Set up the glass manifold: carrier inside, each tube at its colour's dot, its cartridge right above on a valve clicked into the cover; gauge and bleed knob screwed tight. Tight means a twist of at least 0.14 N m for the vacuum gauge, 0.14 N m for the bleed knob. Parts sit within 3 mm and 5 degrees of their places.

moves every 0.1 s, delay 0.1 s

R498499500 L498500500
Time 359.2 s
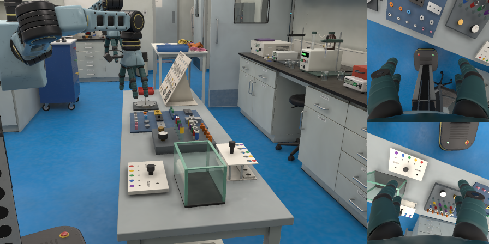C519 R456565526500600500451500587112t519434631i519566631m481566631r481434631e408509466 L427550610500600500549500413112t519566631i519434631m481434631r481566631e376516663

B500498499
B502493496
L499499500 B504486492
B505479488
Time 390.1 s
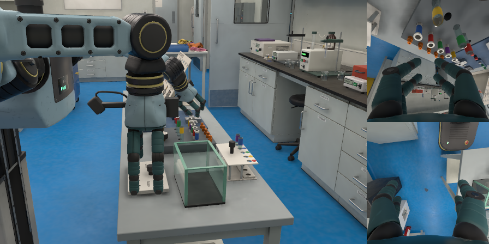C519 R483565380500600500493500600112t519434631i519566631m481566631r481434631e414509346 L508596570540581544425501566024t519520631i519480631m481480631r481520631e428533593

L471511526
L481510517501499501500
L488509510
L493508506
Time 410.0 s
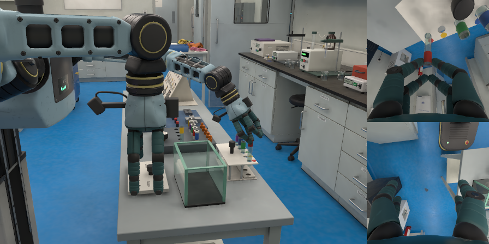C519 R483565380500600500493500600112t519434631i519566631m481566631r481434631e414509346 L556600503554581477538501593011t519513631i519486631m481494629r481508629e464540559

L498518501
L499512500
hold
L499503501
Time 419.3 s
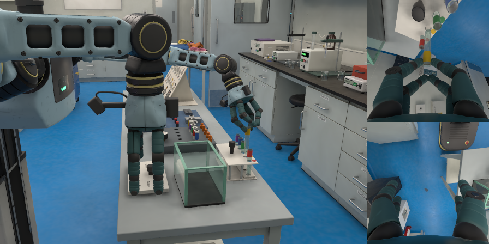C519 R483565380500600500493500600112t519434631i519566631m481566631r481434631e414509346 L554591509536581454579500562011t519512631i519485631m481494629r481508628e463539563

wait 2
L499500501
hold
L499501502i500508497m500501500r500499500
L499503502
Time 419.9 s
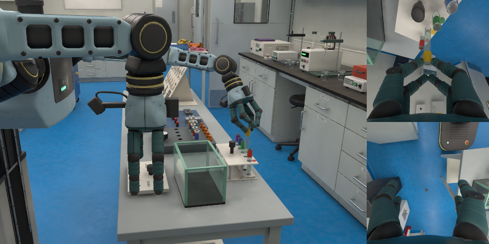C519 R483565380500600500493500600112t519434631i519566631m481566631r481434631e414509346 L554591509536581454578500562011t519513631i519485631m481494629r481508628e463539563

L499504502i500507497
L499505501m500500499r500499500
L499509501t500496498
L498514501i500506498m500499500r500500501
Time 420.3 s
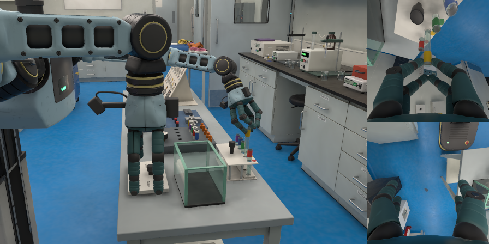C519 R483565380500600500493500600112t519434631i519566631m481566631r481434631e414509346 L554593510536581454579500562011t519512631i519485631m481494629r481508629e463539563

L498523501499500499500i500507498m500501500r500499500e502509496
L499530501t500495499i500509497m500502500r500498499
L499531501m500503499
L499526501500500500500
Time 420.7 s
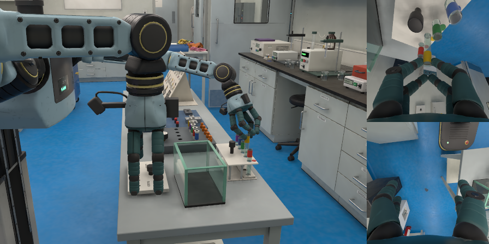C519 R483565380500600500493500600112t519434631i519566631m481566631r481434631e414509346 L554599510536581453579500562011t519512631i519485631m481493629r481508629e463542562

L499518501i500508497m500502499
L498512501t499496498i500507497m500499500r500501500
Lt499497499i500505498
Li500504498m500498501r500502501
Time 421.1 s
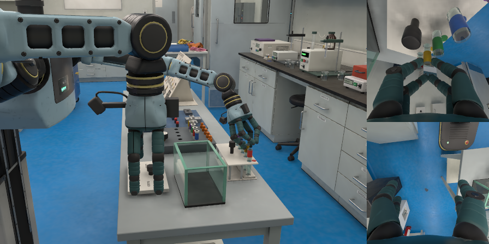C519 R483565380500600500493500600112t519434631i519566631m481566631r481434631e414509346 L554607510536581453579500562011t519512631i519485631m481494629r481508629e463546560

Lt500496499i500507498m500501500r500499500
Lt500495498i500509497m500502499r500497499
L499500500m500503499
Li500508497m500502499r500498499
Lt500498499i500504499m500501500r500499500
Lt500500501i500500501m500499500r500501500
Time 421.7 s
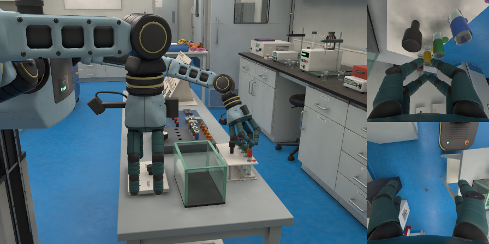C519 R483565380500600500493500600112t519434631i519566631m481566631r481434631e414509346 L554607510536581453579500562011t518512631i519485631m481494629r481508629e463546560

Lt500502500i500498500m500497500r500503500
Lt500504500i500496500m500495500r500505500
Lt500508499i500493499m500491501r500508501
Lt500506500i500495500m500491502r500508502
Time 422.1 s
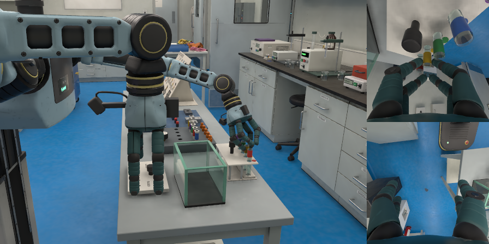C519 R483565380500600500493500600112t519434631i519566631m481566631r481434631e414509346 L554608510536581453579500562015t518515631i519483631m481491629r481510629e463546560

Li500499500m500492502r500507502
hold
L499496501
L499490501m500498500r500502500
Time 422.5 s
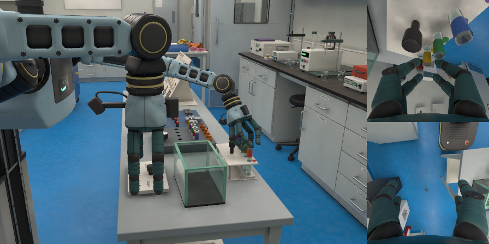C519 R483565380500600500493500600112t519434631i519566631m481566631r481434631e414509346 L554608510536581453579500562024t518520631i519480631m481482631r481518631e463546560

L499480501500498500500
L498469501501494502500
L495465504502485505500
L489469509504473508500e497467514
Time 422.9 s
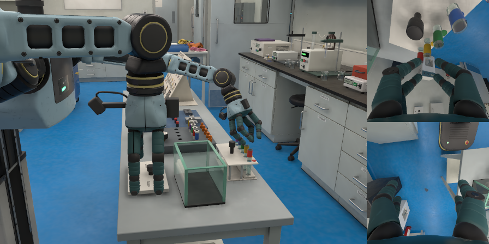C519 R483565380500600500493500600112t519434631i519566631m481566631r481434631e414509346 L554601510537581455576501565024t518520631i519480631m481480631r481520631e463543562

L484478513505462510500
L480487517505454509500
L479496518504453507500
L481504516503455504500
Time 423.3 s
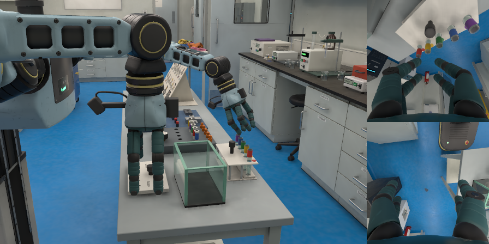C519 R483565380500600500493500600112t519434631i519566631m481566631r481434631e414509346 L549594514543587477542503591024t518520631i519480631m481480631r481520631e461533566

L485510513503461502500
L490514509502469501500
L493514506502477500500e505499491
L496512504501484499500
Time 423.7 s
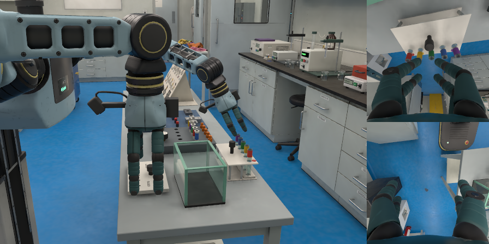C519 R483565380500600500493500600112t519434631i519566631m481566631r481434631e414510346 L545597519546589499500501600024t518520631i519480631m481480631r481520631e461530567

L497509502501489499500
L498507502501493499500
L498505501500495500500
hold
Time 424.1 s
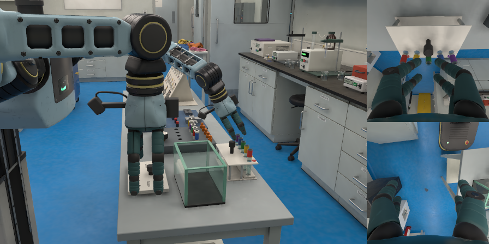C519 R483565380500600500493500600112t519434631i519566631m481566631r481434631e414509346 L544600520547588505488500599024t518520631i519480631m481480631r481520631e462530565

hold
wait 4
L499500502
hold
hold
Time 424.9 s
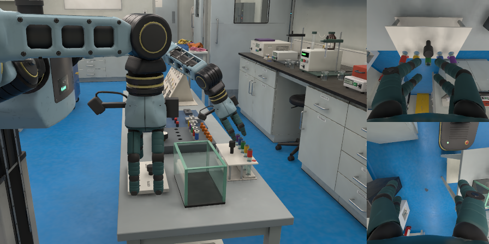C519 R483565380500600500493500600112t519434631i519566631m481566631r481434631e414509346 L544601520546588506486500599024t518520631i519480631m481480631r481520631e463530564

hold
hold
Lt500503500i500497500m500497500r500503500
hold
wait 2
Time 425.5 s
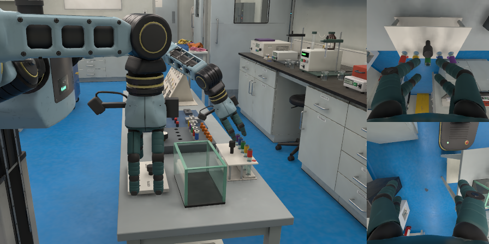C519 R483565380500600500493500600112t519434631i519566631m481566631r481434631e414509346 L544601520546588506486500599029t518523631i519478631m481478631r481523631e462530564

L498502501
L498506501
L498511501
L499515501
L499514501
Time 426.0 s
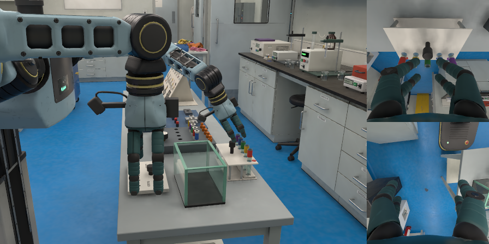C519 R483565380500600500493500600112t519434631i519566631m481566631r481434631e414509346 L544602520546588507486500599030t518523631i519477631m481477631r481523631e463531564

L499511501
L499507501
hold
hold
